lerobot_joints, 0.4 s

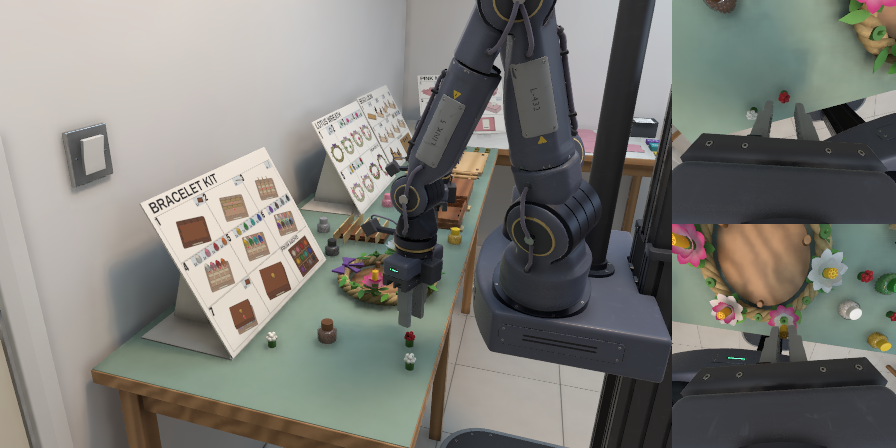R joints -42 30 -1 127 -23 40 45, 282 -23 107, 0 0 -100, 27 -96 0, 11. L joints -26 17 -37 143 -26 23 -7, 265 241 63, 0 0 -100, -38 -93 0, 29. Torso joints 505. Base. Camera 111 1046 549, 32 -88 -36, -94 -34 -1
{"right_j1.pos": -42.3, "right_j2.pos": 29.6, "right_j3.pos": -1.4, "right_j4.pos": 126.5, "right_j5.pos": -22.9, "right_j6.pos": 39.5, "right_j7.pos": 45.3, "right_grip.pos": 10, "left_j1.pos": -26.2, "left_j2.pos": 16.8, "left_j3.pos": -36.9, "left_j4.pos": 142.6, "left_j5.pos": -26.0, "left_j6.pos": 22.5, "left_j7.pos": -7.4, "left_grip.pos": 26, "t1.pos": 504.8, "forward.pos": 0.0, "left.pos": 0.0, "turn_left.pos": 0.0}

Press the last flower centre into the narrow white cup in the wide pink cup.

{"right_j1.pos": -42.4, "right_j2.pos": 33.1, "right_j3.pos": -2.7, "right_j4.pos": 127.6, "right_j5.pos": -24.6, "right_j6.pos": 34.9, "right_j7.pos": 46.6, "right_grip.pos": 0, "left_j1.pos": -26.2, "left_j2.pos": 16.8, "left_j3.pos": -37.0, "left_j4.pos": 142.7, "left_j5.pos": -26.0, "left_j6.pos": 22.5, "left_j7.pos": -7.4, "left_grip.pos": 26, "t1.pos": 504.8, "forward.pos": 0.0, "left.pos": 0.1, "turn_left.pos": 0.0}
